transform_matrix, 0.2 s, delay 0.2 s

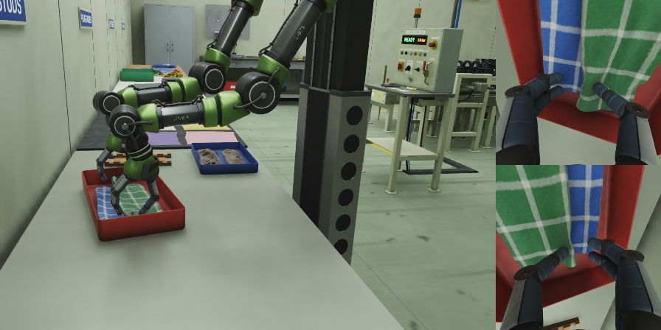R 597 -136 874, 30 0 -95, 95 -1 30, 28, tips 0 -23 146, 12 22 147, -12 22 147. L 588 125 867, 28 0 -96, -96 0 -28, 44, tips 0 31 145, 12 -30 147, -12 -30 147. Base. Camera 778 1209 1316, -42 -86 -29, -90 43 4
right matrix: 0.008 0.954 0.299 0.597 1.000 -0.007 -0.004 -0.136 -0.002 0.300 -0.954 0.874; gripper: 0.028; thumb: 0.000 -0.023 0.146; index: 0.012 0.022 0.147; middle: -0.012 0.022 0.147
left matrix: 0.001 -0.961 0.277 0.588 -1.000 0.000 0.003 0.125 -0.002 -0.277 -0.961 0.867; gripper: 0.044; thumb: 0.000 0.031 0.145; index: 0.012 -0.030 0.147; middle: -0.012 -0.030 0.147
base: 0.000 0.000 0.000

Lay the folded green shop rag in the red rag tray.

right matrix: 0.008 0.941 0.339 0.601 1.000 -0.005 -0.010 -0.136 -0.008 0.339 -0.941 0.886
left matrix: 0.001 -0.953 0.303 0.598 -1.000 -0.002 -0.001 0.124 0.001 -0.303 -0.953 0.879; index: 0.012 -0.031 0.146
